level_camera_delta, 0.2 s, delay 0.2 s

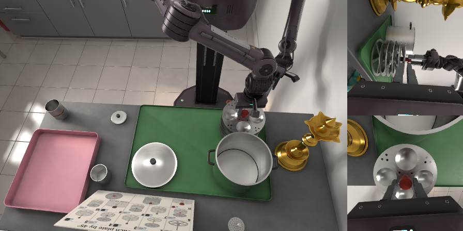R 237 837 459, 0 100 0, -100 0 0, 40. L 356 865 573, -53 0 -85, 0 -100 0, 8. Base. Camera 996, -6 88 48, 100 7 0

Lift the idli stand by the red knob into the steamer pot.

R500500500500400500500 L500500500500500500501 B500500500
